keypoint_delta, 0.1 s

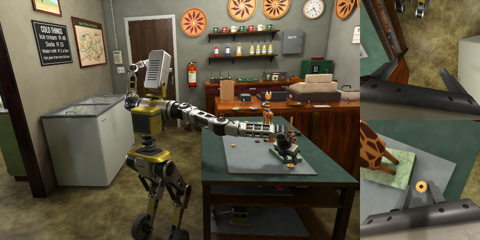R 553 581 1053, 43 87 26, 52 1 -86, 45. L -131 266 1908, 0 100 0, -86 0 52, 110. Base. Camera 635, -1 30 95, 100 5 0

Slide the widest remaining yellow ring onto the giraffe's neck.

R500501500500501500500501500 B500500500
